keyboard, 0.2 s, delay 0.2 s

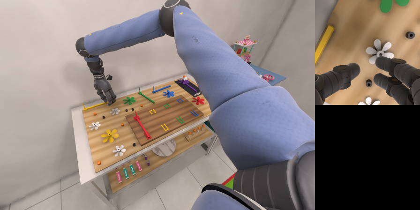R -332 558 670, 1 100 -1, 85 -1 -52, 22, tips 0 -23 176, 15 22 178, -15 21 178. Base. Head -28 41. Camera 659, 0 66 75, 100 0 0

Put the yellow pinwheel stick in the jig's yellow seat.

> a39 f12 w17 e9
